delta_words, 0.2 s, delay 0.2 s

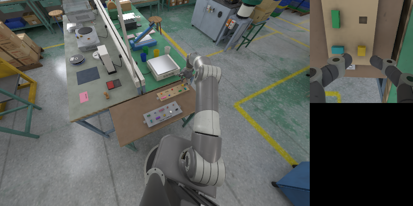R 299 816 719, 0 100 0, -43 0 90, 31, tips 0 -29 176, 30 122 159, 0 26 178, -30 124 157. Base. Head 20 60. Camera 885, 0 87 50, 100 0 0

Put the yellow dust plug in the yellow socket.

R left 1 down 16 tipaway 0 close 10t500506500i500503498m500495500r500500500 B500500500
